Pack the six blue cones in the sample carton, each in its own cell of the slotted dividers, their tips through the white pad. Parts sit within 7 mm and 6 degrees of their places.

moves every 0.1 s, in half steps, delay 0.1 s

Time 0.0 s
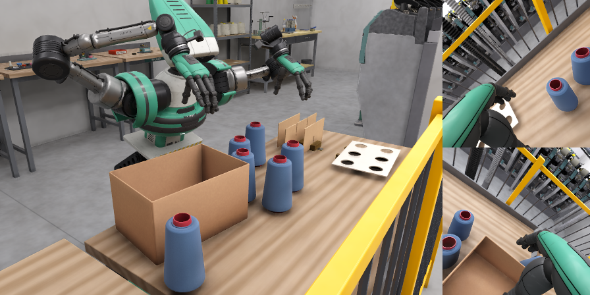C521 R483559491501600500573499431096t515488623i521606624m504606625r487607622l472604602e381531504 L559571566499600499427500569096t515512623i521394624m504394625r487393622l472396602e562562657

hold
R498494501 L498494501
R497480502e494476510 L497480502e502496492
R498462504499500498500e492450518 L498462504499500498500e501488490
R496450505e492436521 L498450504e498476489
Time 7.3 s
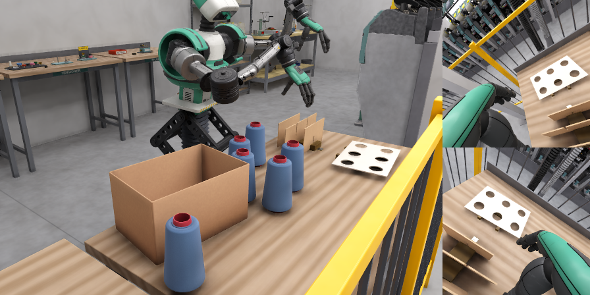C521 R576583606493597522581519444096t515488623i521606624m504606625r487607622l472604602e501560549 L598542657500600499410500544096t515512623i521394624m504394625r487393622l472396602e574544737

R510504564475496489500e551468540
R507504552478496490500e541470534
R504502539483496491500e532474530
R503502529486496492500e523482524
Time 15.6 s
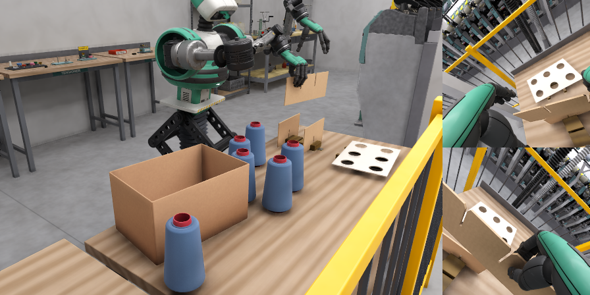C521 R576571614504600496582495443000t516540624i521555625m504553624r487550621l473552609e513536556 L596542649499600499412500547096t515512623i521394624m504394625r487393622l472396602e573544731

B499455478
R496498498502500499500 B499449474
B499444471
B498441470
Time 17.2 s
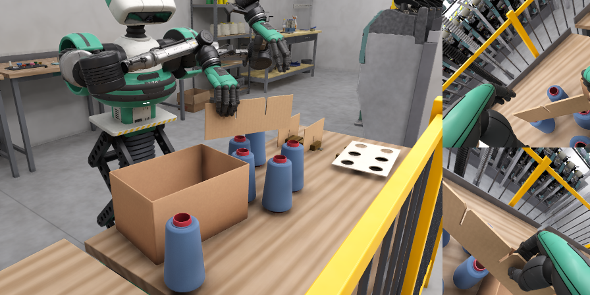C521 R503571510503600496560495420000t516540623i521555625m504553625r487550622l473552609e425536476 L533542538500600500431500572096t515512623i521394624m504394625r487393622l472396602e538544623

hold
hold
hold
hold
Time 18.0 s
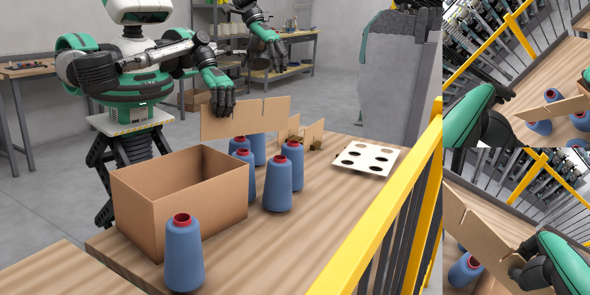C521 R501571508503600496559495420000t516540623i521555625m504553625r487550622l473552609e422536474 L531542536499600500431500573096t515512623i521394624m504394625r487393622l472396602e536544620

hold
R487500486500494500500 L504506511t500495501i500505501m500506500r500506500l500504502e497494523
R472502468500488500500 L510514524t500489501i500511501m500511500r500511500l500508504e493490548
R455504447501482497500 L515524542t500489501i500512501m500512500r500512500l500508504e486496575
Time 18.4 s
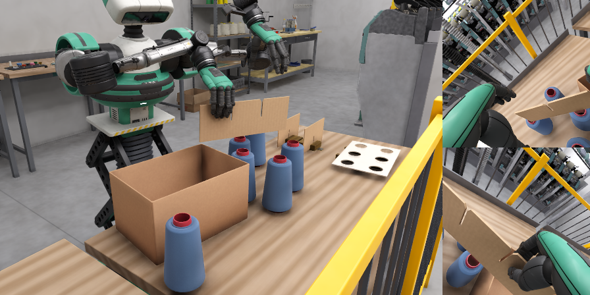C521 R499571506503600496562495422000t516540623i521555625m504553625r487550622l473552609e420536473 L532543538499600500431500572096t515510624i521397625m504397625r488396622l472398603e536544621

R442506432501476497500 L523532559499498498500t500487500i500512500m500512500r500512500
R434504423499472498500 L529540573t500488500i500511500m500512500r500512500l501506503
R432506419500470500500 L532548583499498498500t500488500i500511500m500512500r500512500l501509503
R431508418502470499500 L534548587t500487500i500511500m500512500r500512500l500514502
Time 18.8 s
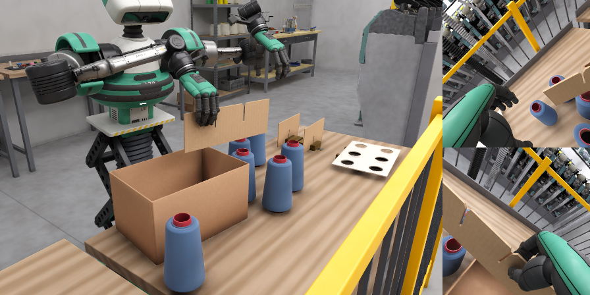C521 R487572491505600496575494434000t516540623i521555625m504553625r487550622l473552609e398539464 L538552551500600499430501572066t515494624i521413626m504412625r488412622l472406607e530543641

R431508418502470499500e362508502 L535548588499498498500t500488500i500512500m500512500r500512500l500515501
R430506416499470498500 L534548587t500490500i500512500m500512500r500512500l500512500
R433506417499470498500 L534548587497498499500t500491500i500512500m500512500r500512500l500511500
R439506422500472500500 L536548586497498499500t500491500i500506500m500505500r500505500l500510500
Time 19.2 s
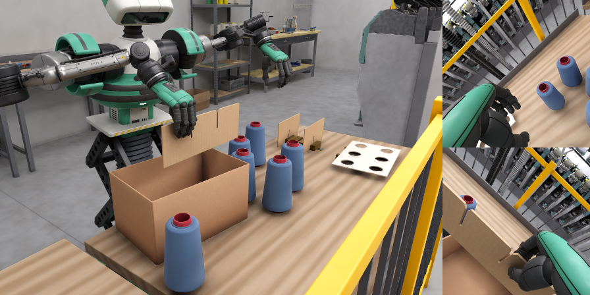C521 R472574473507600498588493453000t516540623i521555625m504553625r487550622l473552609e368542464 L545563570501600498430502571038t515480624i521427626m504427625r488427622l473423609e510532668

R445506433500476500500t498514495m500498499r500500499 L537550587499496498500t500492500i500506500m500505500r500505500l500505500
R462504450499484498500 L537550587t500497500m500503500r500503500l500504500
R477504469500490500500 L536550586499498498500i500502500m500501500
R490500487 L536550586499498498500t500494498i500504499m500503499
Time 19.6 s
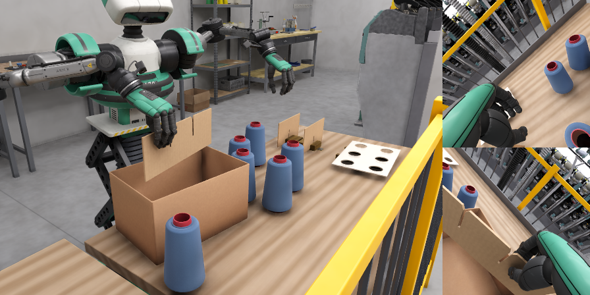C521 R462575460508600499594492468000t515540624i521555625m504553625r487551621l473552609e351543470 L553574589502600497428504570024t515473625i521434626m504433625r488433622l472431609e490524678

R498500497500498500500 L535550584499498498500t500499500i500500499m500501500
R500500500 L535550584t500499500i500499500e469514514
L536550586499498498500i500498501
L533550585
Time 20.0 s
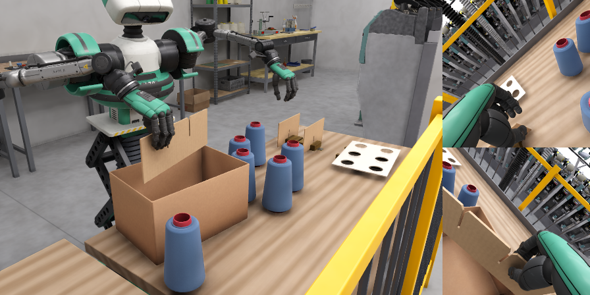C521 R461575459508600499595492469000t515540624i521555625m504553625r487551621l473552609e350543470 L561585607503600496428505569022t515471624i521435625m504435625r488434622l472432609e481525681

L533550585
L535548584501498497500
L535548584
L532550583499498498500
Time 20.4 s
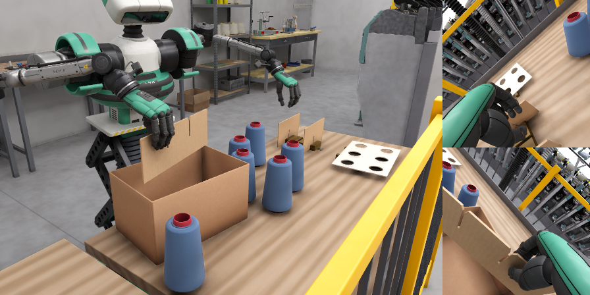C521 R461575459508600499595492469000t515540624i521555625m504553625r487551621l473552609e350542470 L569596626505600495426507567022t515472624i521434626m504435625r488434622l472432609e478529683

L532548579
L527538565
L518526547502498499500
L513516530
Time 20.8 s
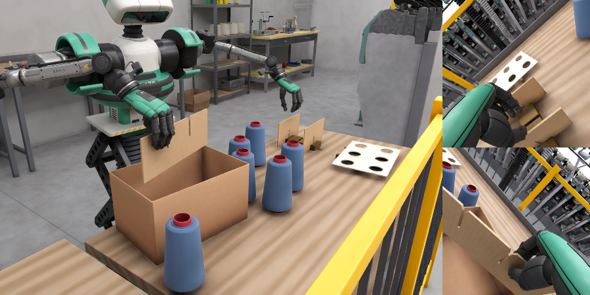C521 R461575459508600499595492469000t515540624i521555625m504553625r487551621l473552609e350542470 L575605642505600494426508567022t515472624i521434626m504435625r488434622l472432609e479536684

L507510517
L504504507499500498500
hold
hold
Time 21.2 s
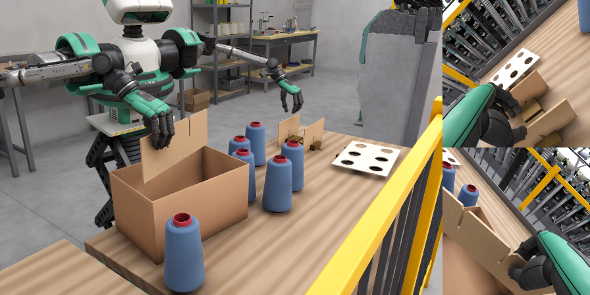C521 R461575459508600499595492469000t515540624i521555625m504553625r487551621l473552609e350542470 L577607645506600494426508566022t515472624i521434626m504435625r488434622l472432609e479539683

hold
R500514500502504499500 L501516506504500502500
R502530499503508498500 L503534510505500504500t500498500i500505499m500503500r500503500l500503500
R502546499 L504546507t500495500i500506499m500505500r500505500l500505500
R500558500502504499500 L502548503501498502500i500506500m500505500r500505500l500505500
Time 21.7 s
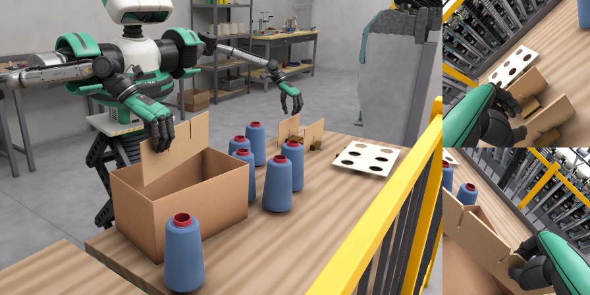C521 R461578459509600500594492466000t515540624i521555625m504553625r487551621l473552609e350543470 L577611646504600496426506566021t515471624i521435626m504435625r488434622l472433609e481539683

R495570503500506500500 L500540500t500496500i500504500m500505500r500505500l500505500
R491580505500510500500 L500528500i500501500m500501500
R491584505500512500500 L499514498t500496499i500502499m500502499
R491584505500512500500 L500504500t500499500i500501500m500501500
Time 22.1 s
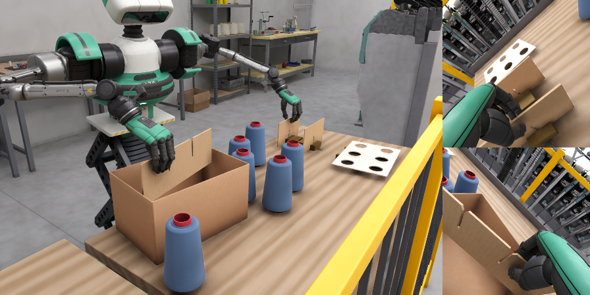C521 R460594459509600500592492462000t515540624i521555625m504553625r487551621l473552609e348546471 L577620647504600497425505566010t515466624i521441625m504441625r488441622l472439609e483541682

R491578508500516500500 Lt500497499i500502499
R490570511500522500500e506514499 Lt500493498i500504499m500502499r500505500l500505500
R489564513499524498500 Lt500497500i500503500m500504500
R489560513499524498500 Li500502501m500505500r500505500l500506500
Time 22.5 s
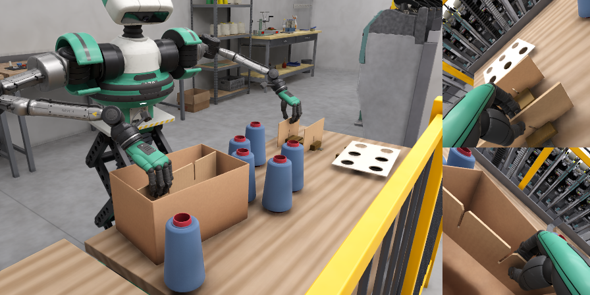C521 R458611461508600499586492450000t515540624i521555625m504553625r487551621l473552609e349550471 L577620647504600497425505566005t515463623i521444624m504442625r488442622l472440609e484542682

R490554511500520500500 Lt500505502i500497501r500504500l500504500
R492540507498514501500 Lt500504501m500505500
R495522503498508501500 Lt500496499i500503499m500501499r500503500l500502500
R501506502500504500500 Lt501487496i500508498m500502499r500501500
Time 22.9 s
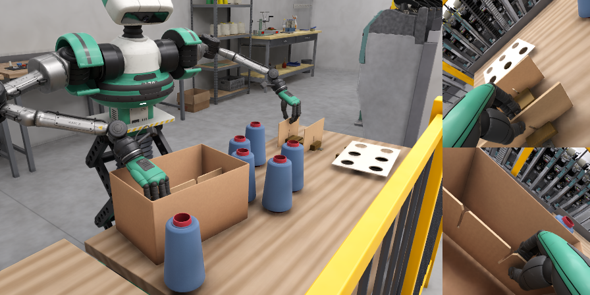C521 R456623463509600497578492438000t515540624i521555625m503553625r487551621l473552609e350554471 L577620647504600497425505566005t515465625i521442626m504447625r488448622l472447609e484542682

R500500500 Lt502482494i499511497m500502498r500502500l501502500
Lm500504497r501504498
Lt501486495i499508497m500505497
Lr501505498
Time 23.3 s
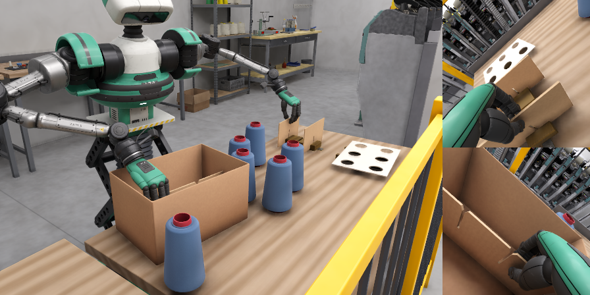C521 R456624463509600497577492437000t515540624i521555625m503553625r487551621l473552609e351555471 L577620647504600497425505566000t515461624i520446625m504447624r488449622l473449609e484542682

L500488500r500503498
L500470500m501504498
L497452499500504500500
L497440499500510500500
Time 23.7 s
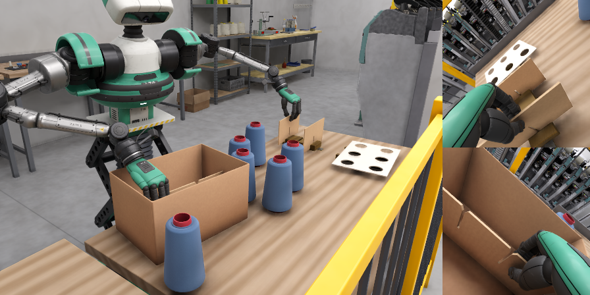C521 R456624463508600497577492437000t515540624i521555625m503553625r487551621l473552609e351555471 L577616647504600497425505566000t515461624i520447625m504447624r487449621l473449609e483541683

L495426496500518500500
L493412488498528501500
L488406479498536501500
L483410471498538501500
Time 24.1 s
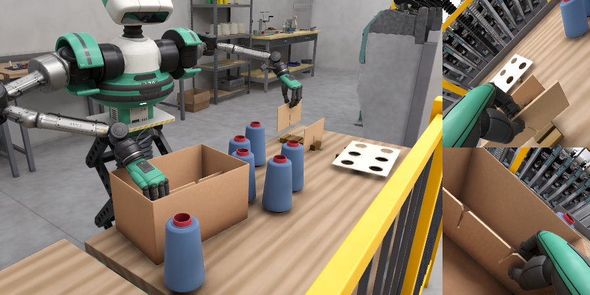C521 R456624463508600497577492437000t515540624i521555625m503553625r487551621l473552609e351555471 L576599645503600496437505578000t515461624i520446625m505448624r487450621l473449609e481539683

L476418459498538501500i500509497m500503499r500501500
L470428448498538501500
L464438438501538502500
L458448427499538503500
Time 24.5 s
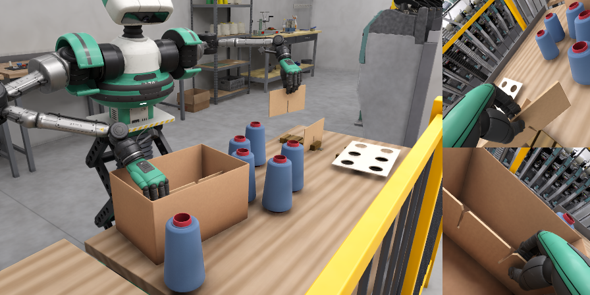C521 R456624463508600497577492437000t515540624i521555625m503553625r487551621l473552609e351555471 L570582635502600495462506592000t515461624i521446625m504448625r487450621l473449609e482538683

L453458419498538501500
L450466414498536501500
L447474408498534501500
Rt500514494i500491496m501497499r501499500 L446484407498532501500e529510490
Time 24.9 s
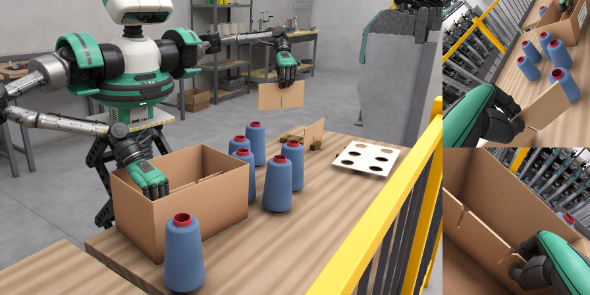C521 R456624463508600497577492437000t515540624i521555625m503553625r487551621l473552609e351555471 L559573617500600494489506599000t516461624i521446625m504448625r487450621l473449609e486538681

L444490408498530501500
L444494408498530501500
L446496407498532501500
L446498407498532501500
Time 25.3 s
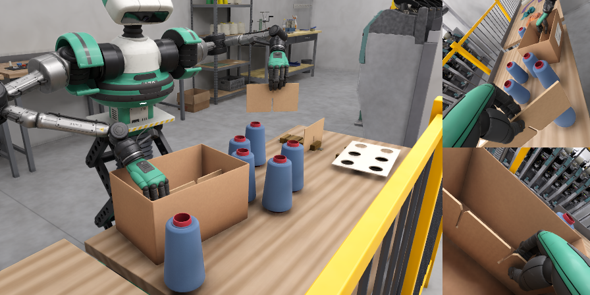C521 R456624463508600497577492437000t515540623i521555624m504553625r488551622l473552609e351555471 L547571596498600494513506599000t516461624i521446625m504448625r487450621l473449609e493539679

L445498405500530500500
L445496405500530500500
L446496407498530501500
L444496408498532501500
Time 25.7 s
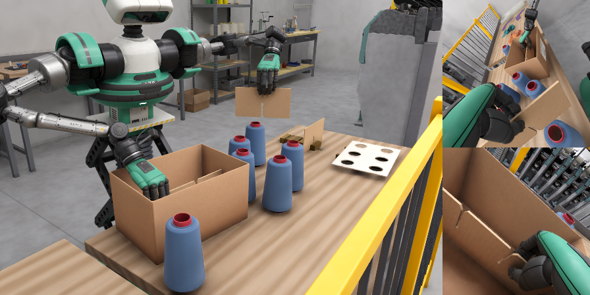C521 R456624463508600497577492437000t515540623i521555624m504553625r488551622l473552609e351555471 L534571575497600495536506593000t516461624i521446625m504448625r487450621l473449609e506538672

L444496408498532501500
L445498405498530501500
L445496405498530501500
L446496407498530501500
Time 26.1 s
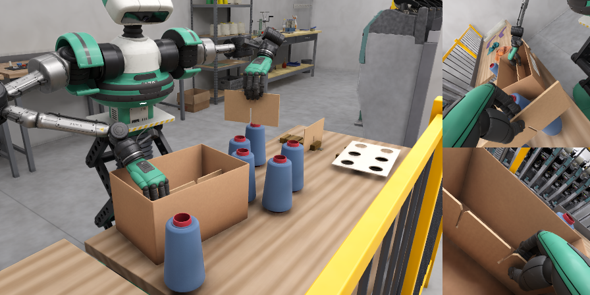C521 R456624463508600497577492437000t515540623i521555624m504553625r488551622l473552609e351555471 L522570555495600496557507582000t516461624i521446625m504448625r487450621l473449609e521539657

L446496407498530501500e552500395
L443496406498532501500
L443496406497530499500
L443498406497526499500
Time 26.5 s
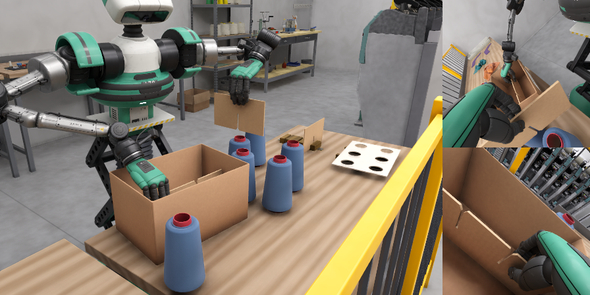C521 R456624463508600497577492437000t515540623i521555624m504553625r488551622l473552609e351554471 L510569534493600497575507566000t516461624i521446625m504448625r487450621l473449609e533540634

L444496408497522499500t500486495i499510496r501503499e513498388
L444498408498520501500e502492385
L443498406500520500500e492494384
L443498406497522499500e482496386
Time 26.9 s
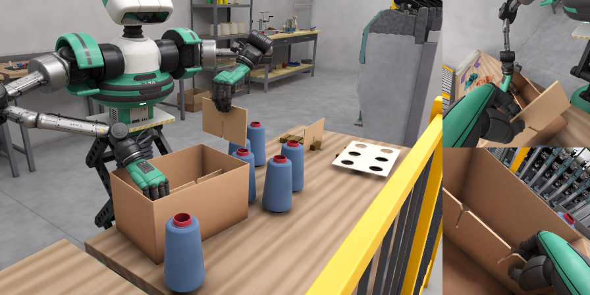C521 R456624463508600497577492437000t515540623i521555624m504553625r488551622l473552609e351555471 L497569514492600498585508552000t515461624i521447625m504448625r488450621l473449609e536540608

L444504408498526501500e470498381
L447504408498530501500e457498379
L452508417497532499500e450502390
L460512435497534499500e448502410
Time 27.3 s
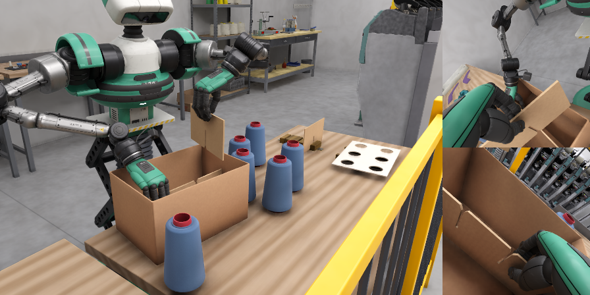C521 R456624463508600497577492437000t515540623i521555624m504553625r488551622l473552609e351555471 L485570493492600499594508533000t515461624i521447625m504448625r488450621l473449609e530539581

Rt501514495i499492498 L474512460498532501500
L487510482498524501500
L496508493498514501500
hold
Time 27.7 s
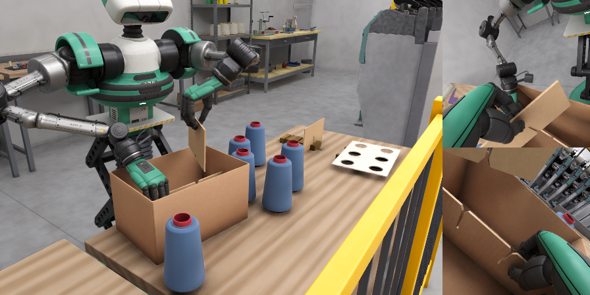C521 R456624463509600497577492437000t516540624i521555625m504553625r488551622l473552609e351555471 L480573486491600500599509512000t515461624i521447625m504448625r488450621l473449609e520540566

L500498500499502498500
hold
hold
L499516503503498498500
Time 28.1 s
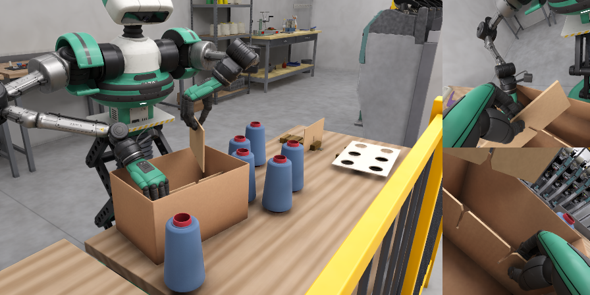C521 R456624463508600497577492437000t516540624i521555625m504553625r488551622l473552609e351555471 L480573485492600500599508511000t515461624i521447625m504448625r488450621l473449609e519540565

R498498501 L498530504507496496500i499510495m500502499r500501499
L498534504505492497500
L498532501502486499500
L500530500500480500500
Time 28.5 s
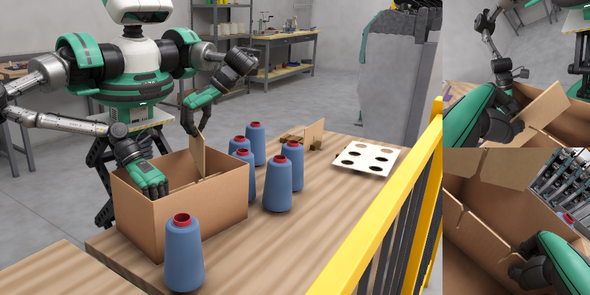C521 R456623463508600497577492437000t516540624i521555625m504553625r488551622l473552609e350555471 L480579486494600503599506516000t515461624i521447625m504448625r487450621l473449609e520542565

L501526502500476500500
L501522502500476500500e518502522
L500522500500476500500
L500524500500476500500
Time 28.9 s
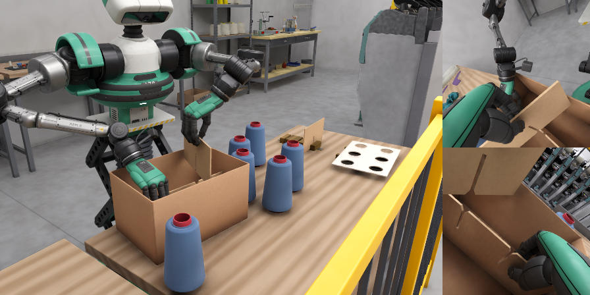C521 R456624463508600497577492437000t516540624i521555625m504553625r488551622l473552609e350555471 L480585486493600502594506532000t515461624i521447625m504448625r487450621l473449609e523545570

L500524500500476500500
Ri499491496 L500522500498480501500
L498522501498482501500
L501526502499484498500
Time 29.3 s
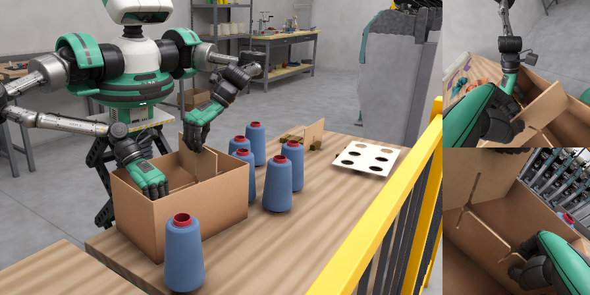C521 R456623463509600497577492437000t516540624i521555625m504553625r488551622l473552609e350555471 L480590486492600501588506547000t515461624i521447625m504448625r487450621l473449609e526546574

L500528500499488498500
R500502500 L500530500500492500500
R500504500 L498532501500494500500
R500504500 L500534500500496500500
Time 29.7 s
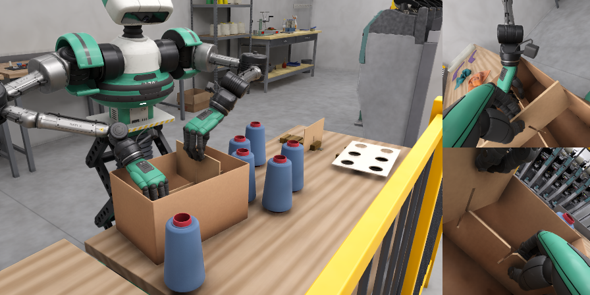C521 R456624463508600497577492437000t516540624i520555625m504553625r488551622l473552609e351555471 L480596486493600500583506555000t515461624i521447625m504448625r487450621l473449609e527549577

R500502500 L501534502e499508498
L501524502
hold
hold
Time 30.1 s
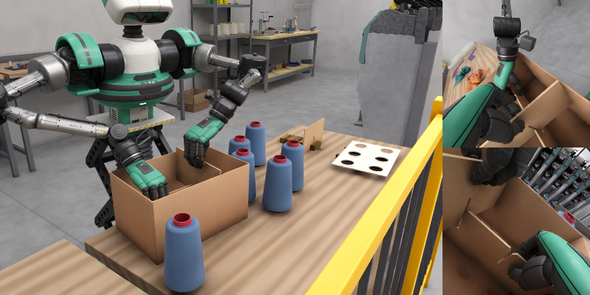C521 R456624463508600497577492437000t516540624i520555625m504553625r488551622l473552609e351555471 L480601486493600500583506556000t515461624i521447625m504448625r487450621l473449609e527550577

hold
L497516502500498496500
L492530502498496492500
L495536503
L498534501
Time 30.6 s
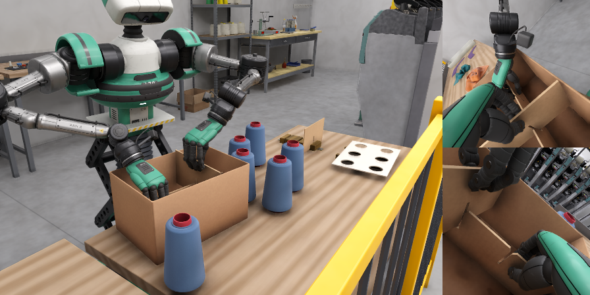C521 R456624463508600497577492437000t516540624i520555625m504553625r488551622l473552609e351555471 L479604486496600499582504557000t515461624i521447625m504448625r487450621l473449609e527551577

L500532500
L500532500
L499522503501500497500
hold
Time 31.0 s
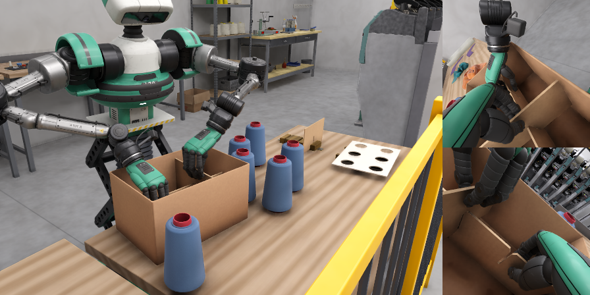C521 R456624463508600497577492437000t516540624i520555625m504553625r488551622l473552609e351555471 L479611486496600499582504558000t515461624i521447625m504448625r487450621l473449609e526554577

L500502500
hold
Lt499490497i500508497m500501500r500501500
Lt500496499i500503499
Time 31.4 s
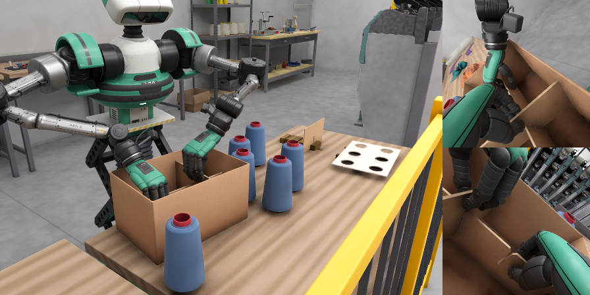C521 R456624463509600497577492437000t516540624i520555625m504553625r488551622l473552609e351555471 L479612486497600499582503558000t515461624i521447625m504448625r487450621l473449609e526554577

L501498502t500501500i500499500m500499500r500499500
L501496502t500501500i500498500l500498500
L501494502t500502500i500498500m500498500r500498500l500497500
L501488502496500498500t500502500i500498500m500497500r500497500l500496500
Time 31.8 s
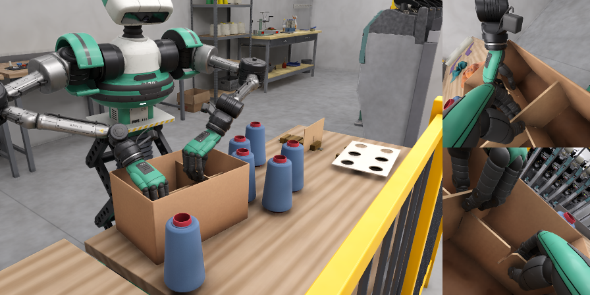C521 R456624463509600497577492437000t516540624i520555625m504553625r488551622l473552609e351555471 L479612486497600499582503558002t515463624i521445625m504447625r487449621l473449609e526554577

L499480503492498493500t500505500i500494500m500492500r500492500l499493500
L497472502489498490500t500505500i500494500r500490500l500492500
L498470504489498490500m500494500l500494500e510472513
L499474503490498492500r500495500l500493500
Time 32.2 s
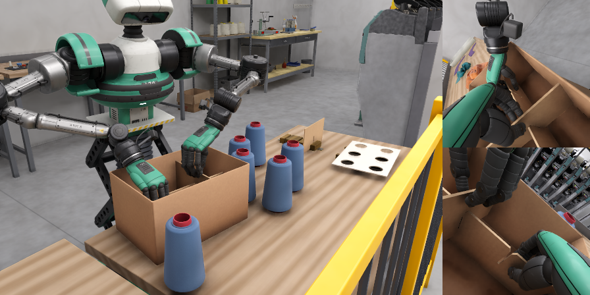C521 R456624463508600497577492437000t516540624i520555625m504553625r488551622l473552609e351555471 L479608486502600494581502558012t515467624i521440625m504440625r487442621l472442609e528552579

L501482502493498492500t500497500i500501500m500502500r500502500l500499500
L510488501t500496499i500499500m500501500
L520496502t501491498i500502500m500501500
L517508502t500499500i500503500m500502500
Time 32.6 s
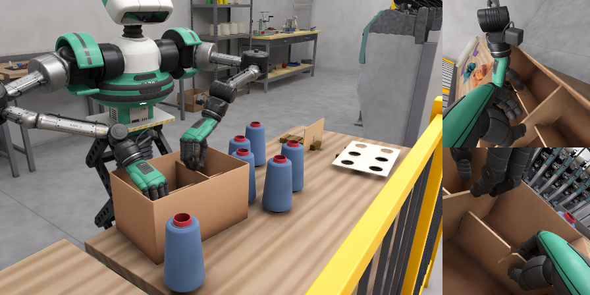C521 R456624463508600497577492437000t516540624i520555625m504553625r488551622l473552609e351555471 L480603487507599489581501559013t515467624i521439625m504439625r487440622l473438609e529548581

L505520501t500496499i500502500m500501500
L499530498t499503501
L499538498t500499500
L500544500t501495498i500502499m500502499r500504500l500504500
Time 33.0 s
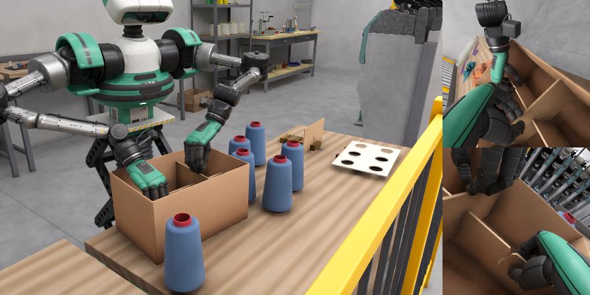C521 R456624463508600497577492437000t516540624i520555625m504553625r488551622l473552609e351555471 L482607486507599489581501559007t515463623i521442624m504440625r487441621l473438609e529550582

L499542498t501488496i500505499m500503499r500502500l500502500
L499526498t501490497i500504499r500503500l500504500
L501512502l500502500
Lt500499500
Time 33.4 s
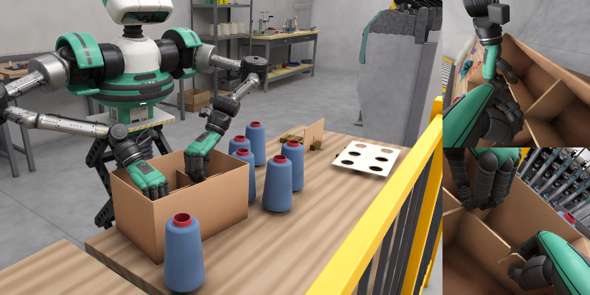C521 R456625463508600497577492437000t516540624i520555625m504553625r488551622l473552609e351555471 L482614486507599489581501559000t516455621i521444624m504443624r487443621l473441609e528553581

Lt499510503i500497502m500498501r500497500l500496500
Rt500510496i500493497m500498499r499500500 L501502502i500496502
R500500500t500504499i500498499m500499500r499500500 L504490502e503486501
Rt500499500i500501500m500501500r500501500l500501500 L504472502
